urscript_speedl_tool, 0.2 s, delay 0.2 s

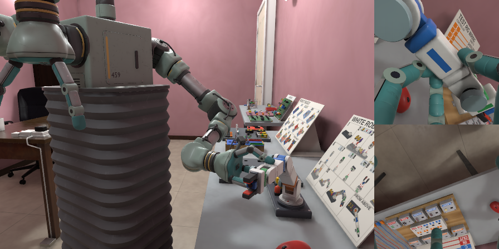R -233 64 427, 0 100 0, 90 0 44, 142, tips 0 -82 147, 71 41 147, -71 41 147. L 201 243 602, 77 0 -63, -10 -99 -13, 19, tips 0 36 146, 3 -6 144, -7 -5 146. Base. Camera 413, 0 18 98, 100 2 0

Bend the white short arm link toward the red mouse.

speedl(in_tool([0.000, 0.000, 0.000, 0.00, 0.00, 0.00]), a=5) # right
rq_move(0) # right
set_thumb([0.000, 0.000, 0.000]) # right
set_index([0.000, 0.000, 0.000]) # right
set_middle([0.000, 0.000, 0.000]) # right
speedl(in_tool([0.000, 0.000, 0.000, 0.00, 0.00, 0.00]), a=5) # left
rq_move(208) # left
set_thumb([0.000, 0.020, 0.002]) # left
set_index([0.015, -0.008, 0.000]) # left
set_middle([-0.013, -0.008, 0.000]) # left
set_base([0.000, 0.000, 0.00])
